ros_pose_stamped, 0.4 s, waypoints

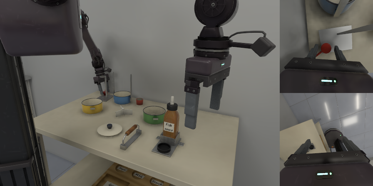R 375 -336 303, 0 0 -100, -85 -53 0, 110. L 262 666 32, 17 -21 -96, -76 -65 1, 55. Base. Camera 137 -658 478, 26 91 -33, 96 -28 0
right_pose: {position: {x: 0.3745, y: -0.3356, z: 0.3033}, orientation: {x: 0.875, y: -0.484, z: 0.000, w: 0.001}}
right_gripper: {position: 0.1100}
left_pose: {position: {x: 0.2617, y: 0.6660, z: 0.0325}, orientation: {x: 0.899, y: -0.416, z: 0.120, w: 0.060}}
left_gripper: {position: 0.0551}
base: {forward: 0.0000, left: 0.0000, turn_left: 0.000}

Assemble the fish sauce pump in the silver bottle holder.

right_pose: {position: {x: 0.3741, y: -0.3361, z: 0.3033}, orientation: {x: 0.875, y: -0.484, z: 0.000, w: 0.000}}
left_pose: {position: {x: 0.2631, y: 0.6648, z: 0.0282}, orientation: {x: 0.899, y: -0.416, z: 0.120, w: 0.059}}
base: {forward: 0.0001, left: -0.0001, turn_left: 0.000}
